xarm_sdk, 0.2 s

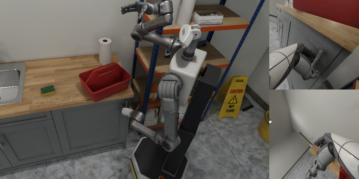R 426 47 1069, 19 97 -17, 98 -18 6, 104, tips 9 -10 133, 25 112 135, 7 113 135, -11 113 131. L 417 13 236, 35 -76 -55, -91 -42 0, 36, tips 14 -25 134, 25 -77 135, 6 -77 135, -11 -78 131. Camera -77 1084 1541, 28 -68 -68, -89 -46 9
right.set_servo_cartesian([426.3, 47.1, 1068.9, 161.6, -79.4, 97.6])
right.set_gripper_position(850)
right.move_thumb(8.8, -9.9, 133.1)
right.move_index(24.9, 112.2, 134.9)
right.move_middle(6.5, 112.7, 135.4)
right.move_ring(-11.4, 113.1, 131.4)
left.set_servo_cartesian([417.0, 12.5, 235.9, 179.8, -56.9, -65.0])
left.set_gripper_position(292)
left.move_thumb(14.3, -24.8, 134.4)
left.move_index(24.9, -76.5, 135.3)
left.move_middle(6.5, -76.8, 135.3)
left.move_ring(-11.0, -77.7, 131.2)

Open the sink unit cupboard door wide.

right.set_servo_cartesian([426.4, 47.3, 1068.8, 161.3, -79.4, 98.0])
left.set_servo_cartesian([416.9, 12.8, 235.9, 179.7, -56.9, -65.0])
left.set_gripper_position(220)
left.move_thumb(15.3, -30.8, 134.4)
left.move_index(24.9, -71.5, 135.3)
left.move_middle(6.5, -71.8, 135.3)
left.move_ring(-11.0, -72.7, 131.2)
